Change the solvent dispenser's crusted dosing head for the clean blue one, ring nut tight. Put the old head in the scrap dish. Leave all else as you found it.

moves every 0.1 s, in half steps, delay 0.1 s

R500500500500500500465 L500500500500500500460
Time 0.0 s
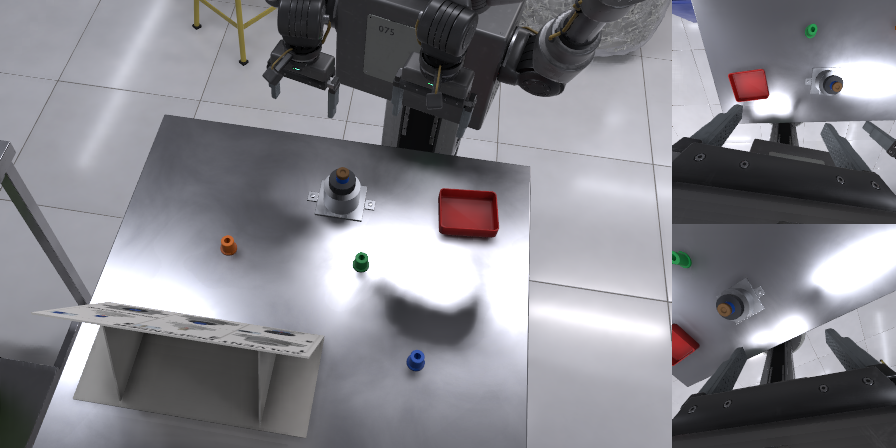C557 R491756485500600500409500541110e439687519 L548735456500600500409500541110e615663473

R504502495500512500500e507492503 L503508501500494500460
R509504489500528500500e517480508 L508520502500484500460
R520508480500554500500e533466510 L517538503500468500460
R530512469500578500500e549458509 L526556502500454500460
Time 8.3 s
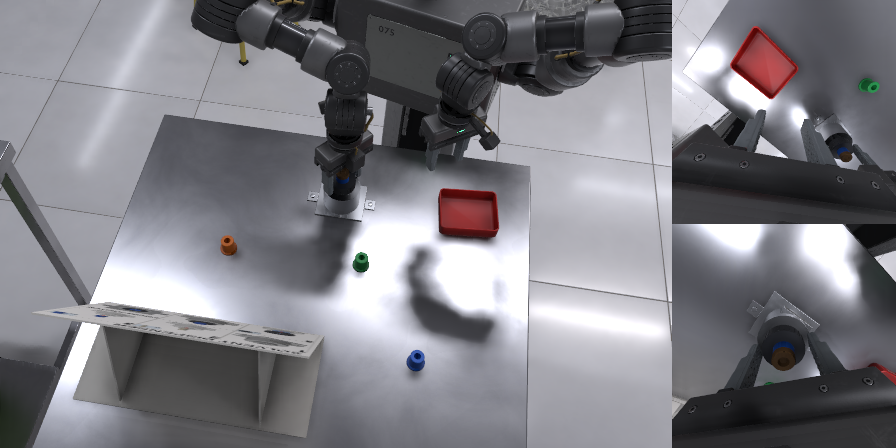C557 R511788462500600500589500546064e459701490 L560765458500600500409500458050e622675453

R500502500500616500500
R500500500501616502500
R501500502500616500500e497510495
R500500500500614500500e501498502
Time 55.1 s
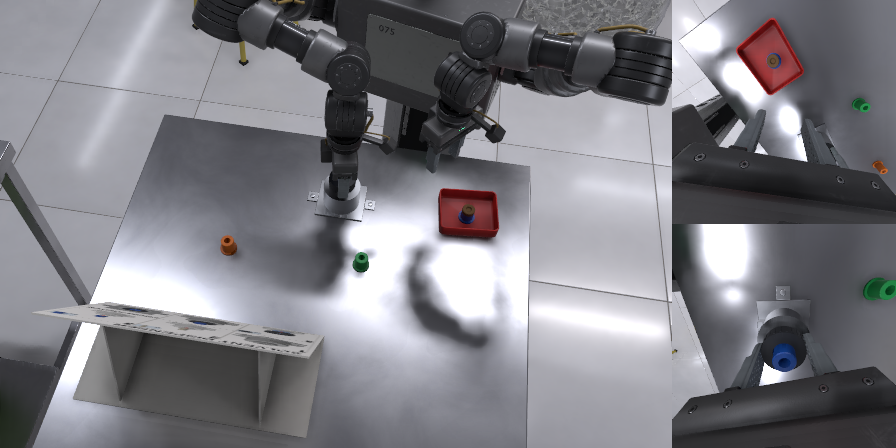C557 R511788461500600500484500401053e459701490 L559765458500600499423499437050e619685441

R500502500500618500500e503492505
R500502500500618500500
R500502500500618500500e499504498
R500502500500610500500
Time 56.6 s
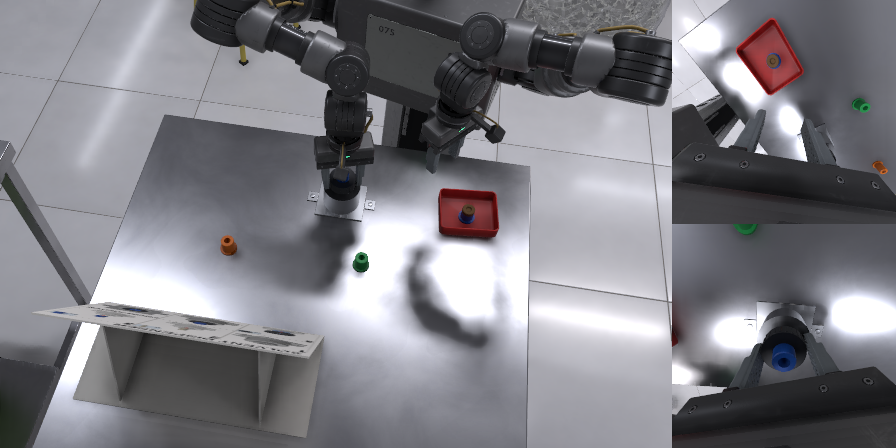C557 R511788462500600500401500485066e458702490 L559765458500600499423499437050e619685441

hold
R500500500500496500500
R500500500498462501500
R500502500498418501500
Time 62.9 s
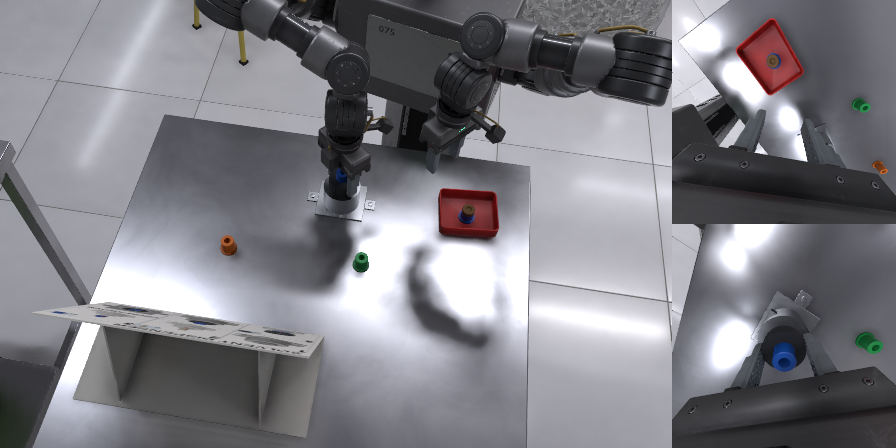C557 R511788462500600500550500413053e461695493 L559765458500600499423499437050e619685441

R500500500500618500500
R500500500500618500500
R500500500500620500500
R500500500500618500500e497510495
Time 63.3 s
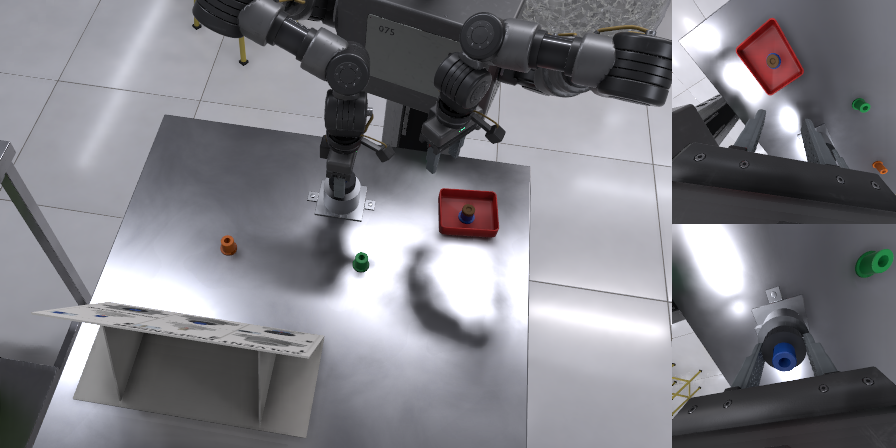C557 R511788461500600500469500405053e460698491 L559765458500600499423499437050e619685441

R500500500500618500500
R500500500500618500500
R500500500500614500500
R500498500500580500500
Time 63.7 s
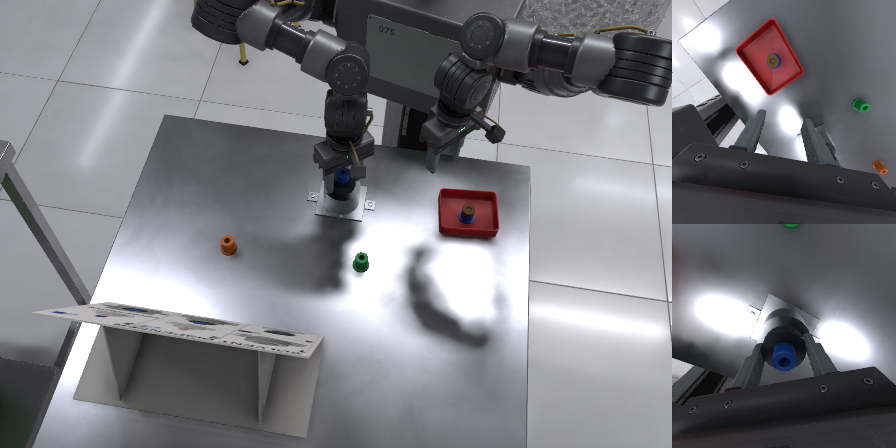C557 R511788461500600500405500467053e458702490 L559765458500600499423499437050e619685441

R500498500500538500500
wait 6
R500496500
hold
hold
R500496500500500500514
R500496500500500500511e505490504
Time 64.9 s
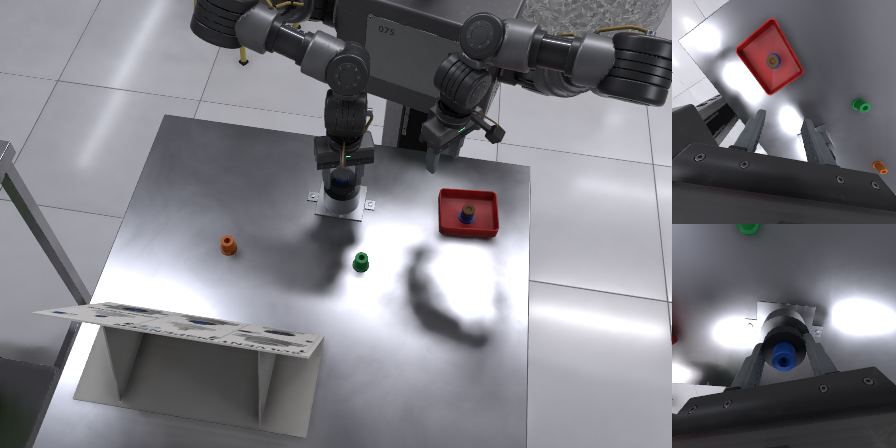C557 R511788461500600500401500483053e458703489 L559765458500600499423500437050e619685441

hold
hold
hold
hold
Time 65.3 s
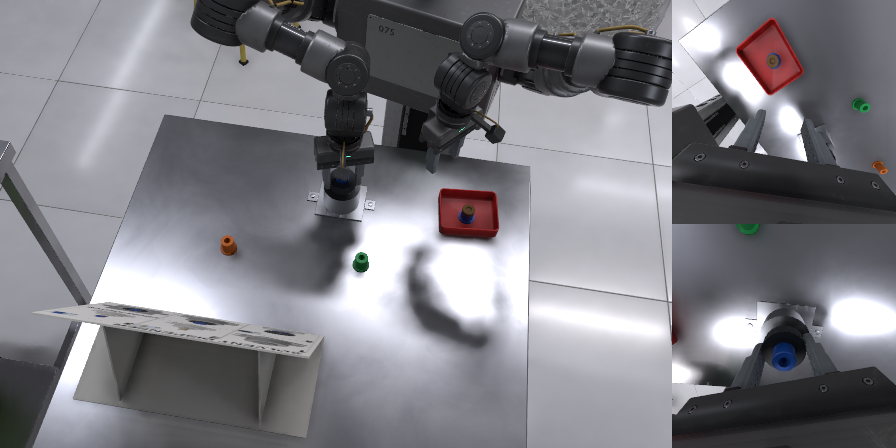C557 R511788461500600500401500484057e458702490 L559765458500600499423499437050e619685441

hold
hold
R500502500500484500500
R500500500500442500500
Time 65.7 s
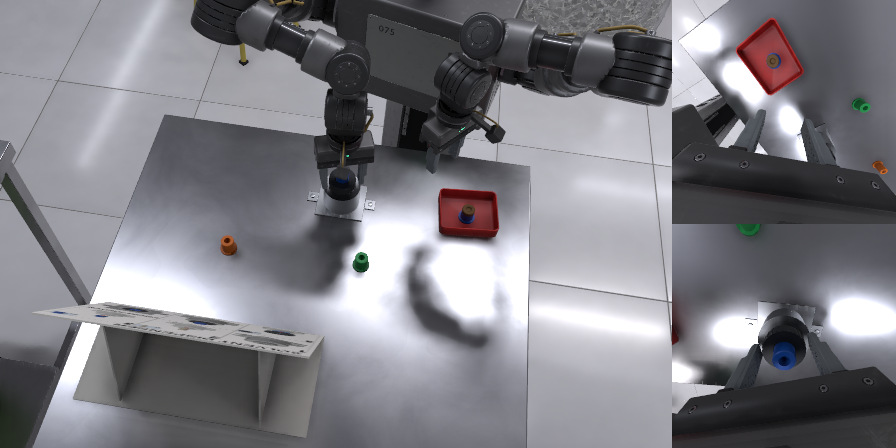C557 R511788461500600500401500483064e458701490 L559765458500600499423499437050e619685441

R501500502500404500500
R501500502500388500500
R499500503501384502500e508484509
R498500501501386502500
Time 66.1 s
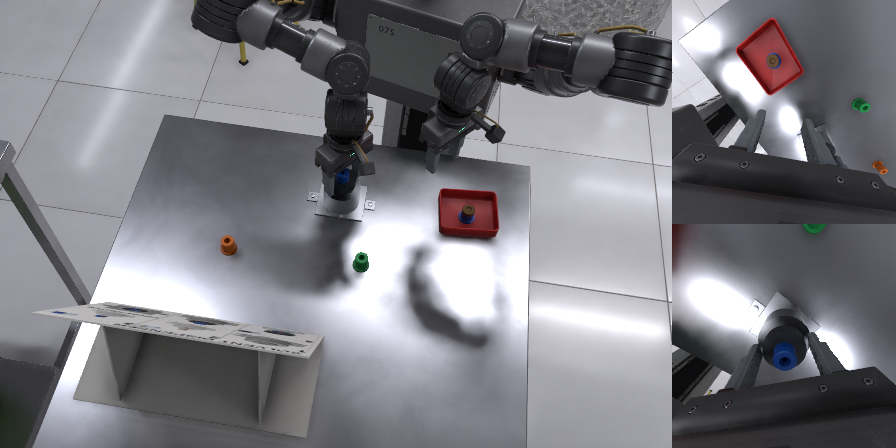C557 R511788461500600500432500426064e459700490 L559765458500600499423499437050e619685441

R500498500500386500500
R500498500500386500500e505484508
R500500500500386500500
R500500500500386500500
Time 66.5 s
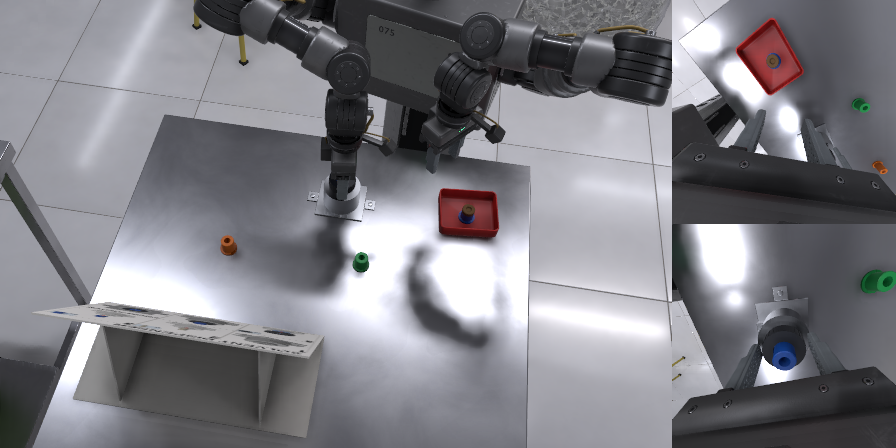C557 R511788461500600500506500400064e461697492 L559765458500600499423499437050e619685441

R500500500500386500500e507486507
R500498500500384500500
R500500500500386500500
R500500500500386500500e508484509
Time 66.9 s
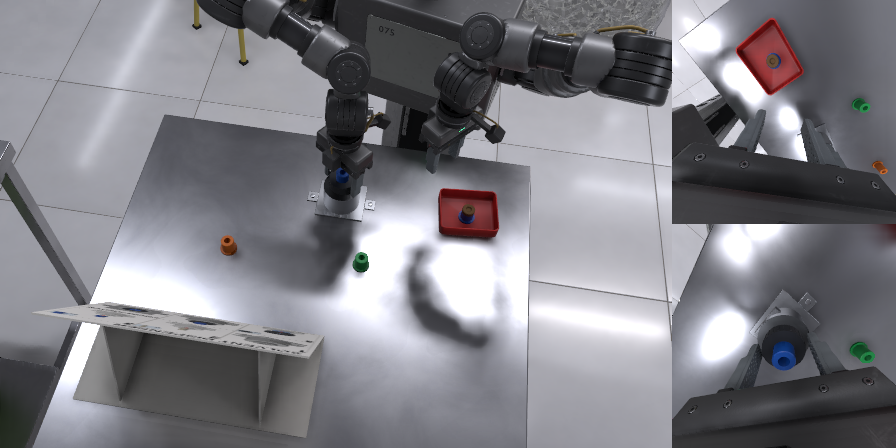C557 R511787461500600500577500436064e462694493 L559765458500600499423499437050e619685441

R500500500500386500500
R500498500500386500500
R500498500500386500500
R500500500500386500500e508484509
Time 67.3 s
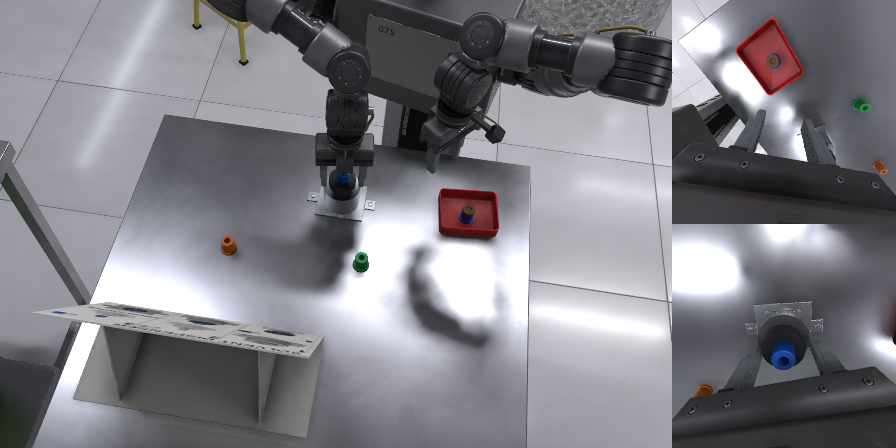C557 R511787461500600500598500521064e464691495 L559765458500600499423499437050e619685441

R498500501500386500500
R499498503500386500500
R501500502502384499500e511486509
R500500500500384500500
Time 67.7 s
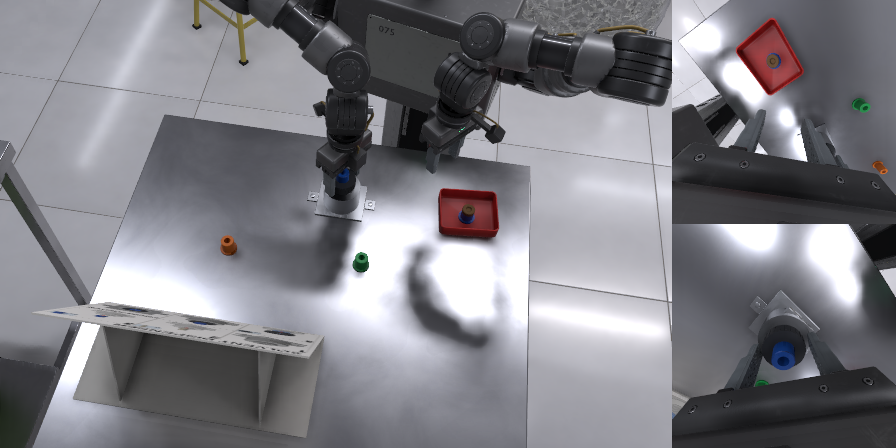C557 R511787462500600500561500579064e466689496 L559765458500600499423499437050e619685441

R500498500500386500500
R500498500500386500500
R500500500500386500500e513486508
R500500500500384500500
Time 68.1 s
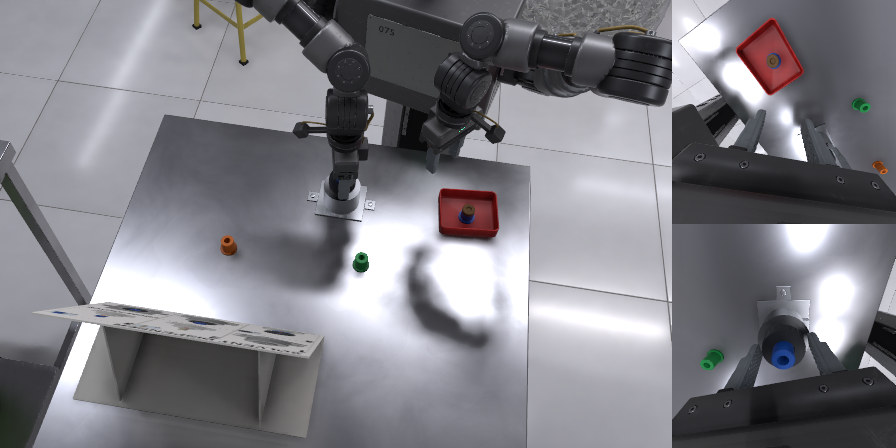C557 R511787461500600500485500599064e468686498 L559765458500600499423499437050e619685441

R500500500500386500500
R500498500500386500500
R500500500500402500500e514488507
R500500500500444500500
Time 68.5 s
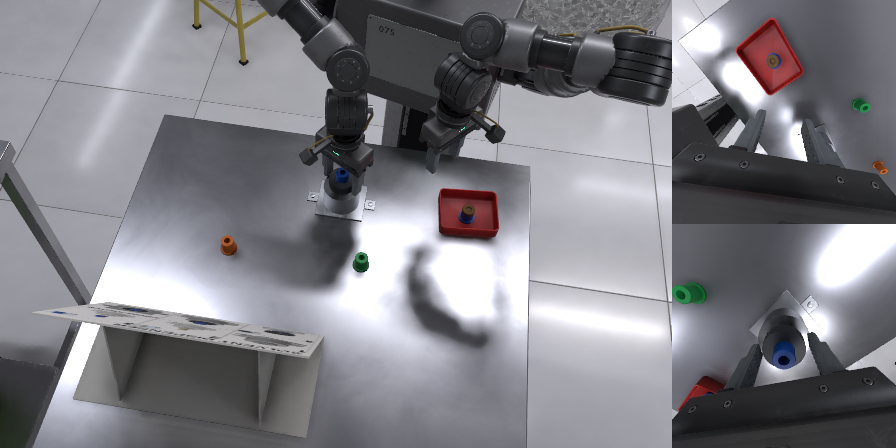C557 R511787461500600500414500551064e471683500 L559765458500600499423500437050e619685441

R500500500500482500500
hold
R500498500500500500477
hold
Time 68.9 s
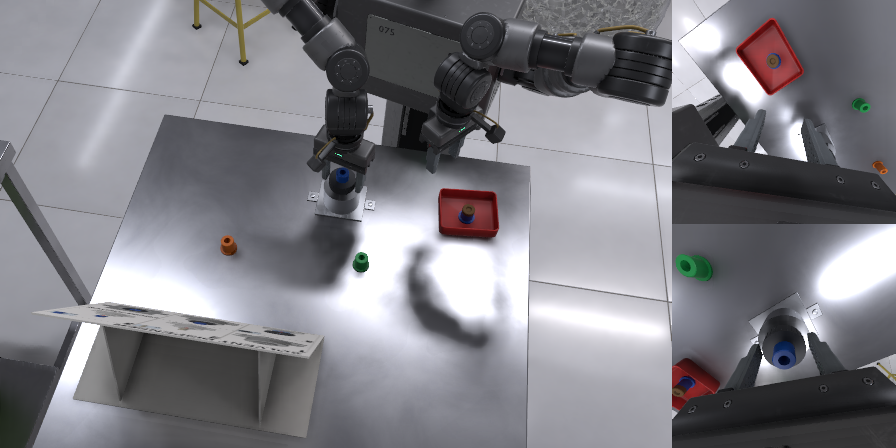C557 R511787461500600500410500544064e472683500 L559765458500600499423499437050e619685441

R500500500
hold
hold
hold
R500500500500518500500
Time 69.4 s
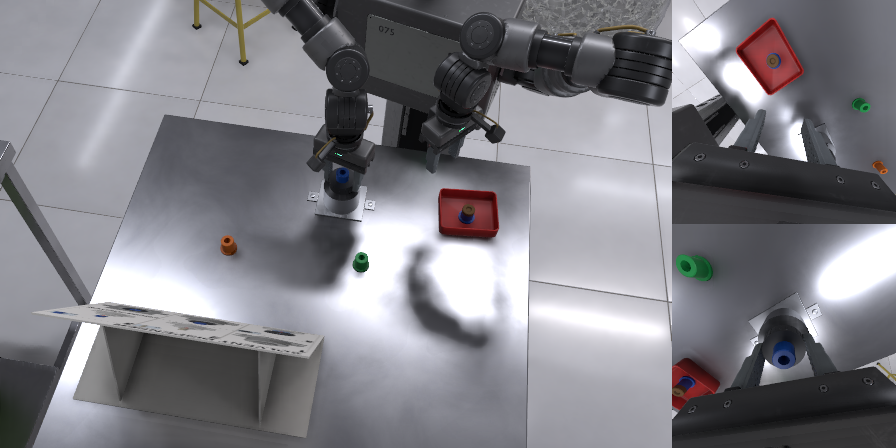C557 R511787461500600500410500544053e472683500 L559765458500600499423499437050e619685441

R500500500500558500500
R500500500500594500500
R500500500500610500500
R500500500500614500500e490512492
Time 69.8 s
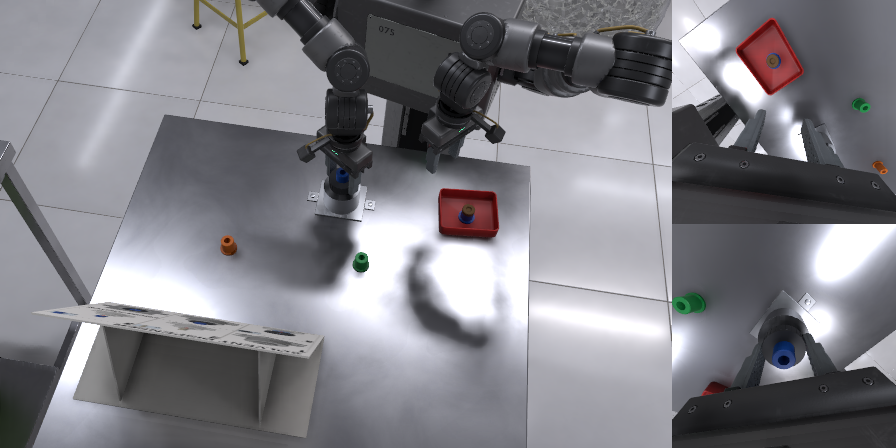C557 R511787461500600500439500579053e470684499 L559765458500600499423499437050e619685441

R500500500500616500500
R500500500500616500500
R500500500500616500500e490512492
R500500500500614500500
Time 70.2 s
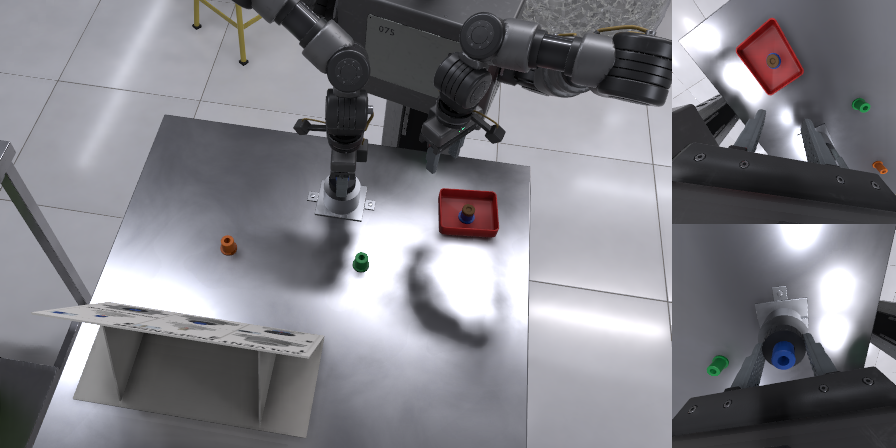C557 R511787461500600500526500597053e467687497 L559765458500600499423499437050e619685441

R500500500500614500500
R500500500500614500500e488512493
R500500500500616500500
R500500500500614500500
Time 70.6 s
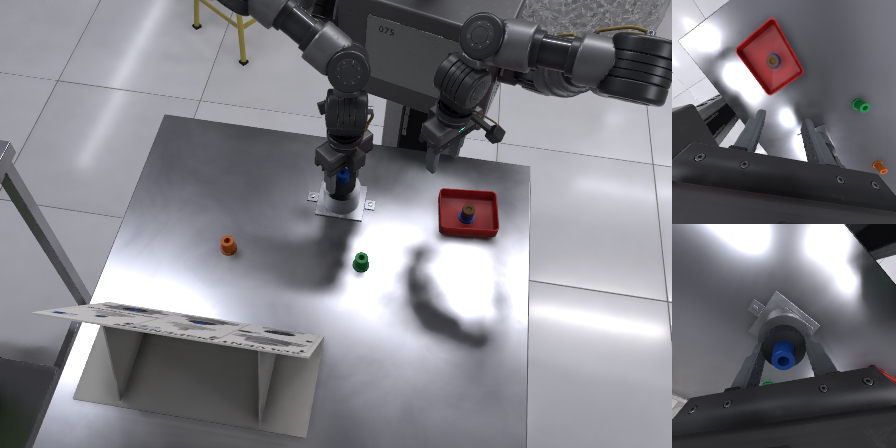C557 R511787462500600500587500548053e465690496 L559765458500600499423499437050e619685441

R500500500500614500500e491512494
R500500500500614500500
R500500500500616500500
R500500500500614500500e491512494
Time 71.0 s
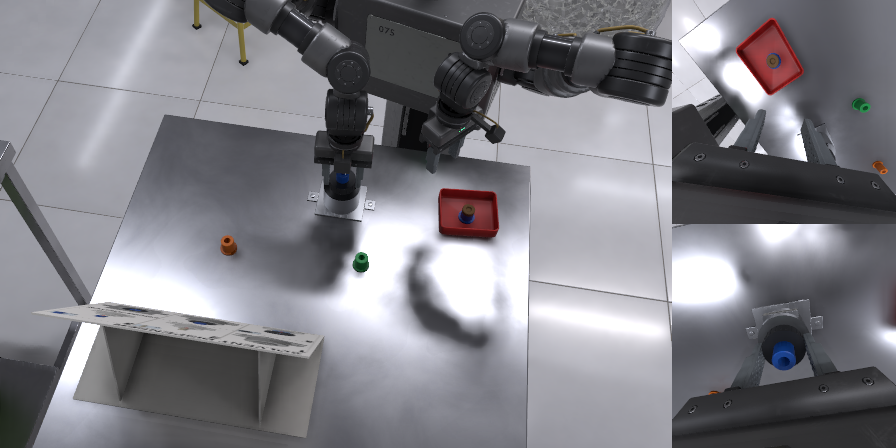C557 R511787462500600500596500471053e463693494 L559765458500600499423499437050e619685441

R500500500498616501500
R500500500498614501500
R500500500500614500500e493512493
R500500500500616500500
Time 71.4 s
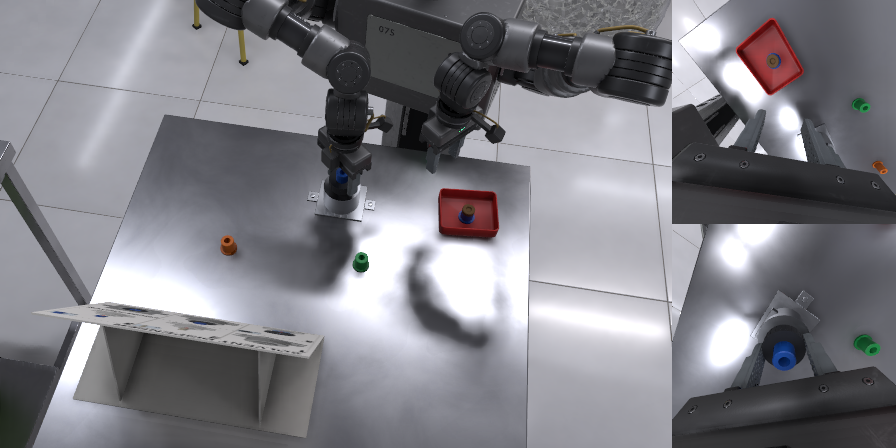C557 R511788461500600500545500411053e461696493 L559765458500600499423499437050e619685441

R500500500500616500500
R500500500500614500500e492512496
R500500500500614500500
R500500500500614500500
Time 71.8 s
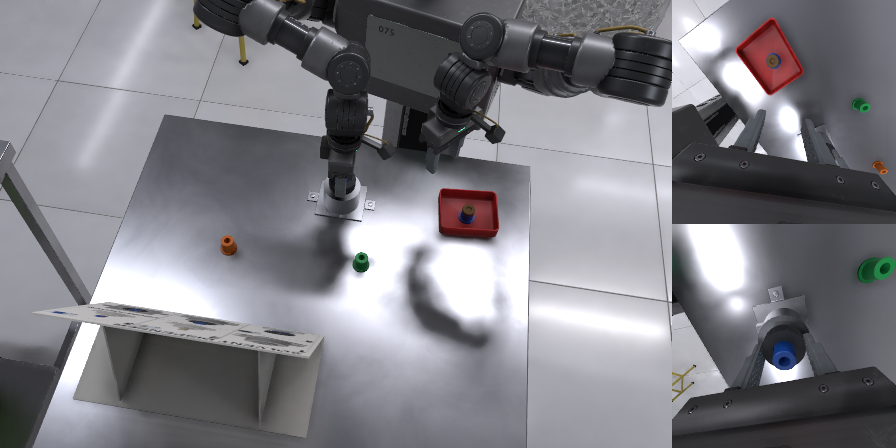C557 R511788461500600500475500403053e460698492 L559765458500600500423500437050e619685441

R500500500500614500500
R500500500498614501500e494510494
R500500500498616501500
R500500500498598501500
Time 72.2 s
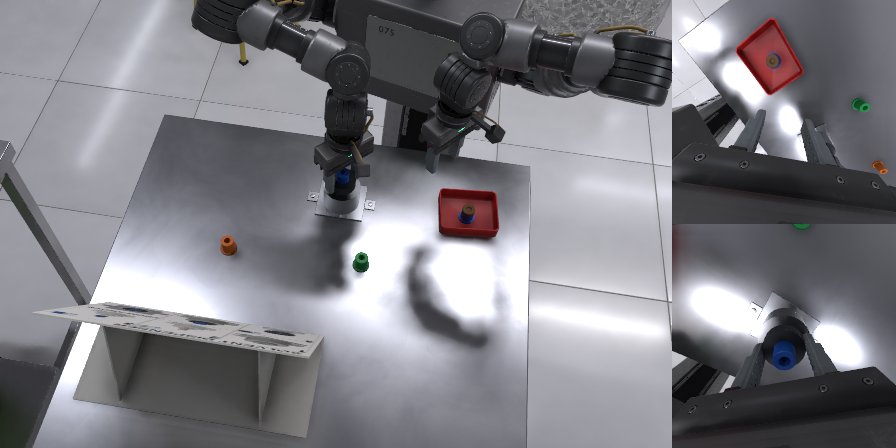C557 R511788461500600500413500451053e459701490 L559765458500600499423499437050e619685441

R500500500498556501500
hold
hold
R500500500500500500500
